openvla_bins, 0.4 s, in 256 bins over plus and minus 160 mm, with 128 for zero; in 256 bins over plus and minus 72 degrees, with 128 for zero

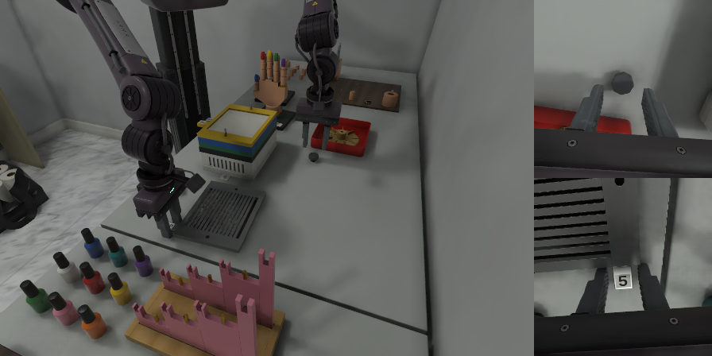R -207 103 655, 0 79 61, -29 59 -75, 32. L 132 -95 835, 0 79 61, -96 -16 21, 42. Base. Camera 495, 0 -79 -61

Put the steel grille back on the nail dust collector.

128 128 128 128 128 128 0 128 128 128 128 128 128 97 128 128 128
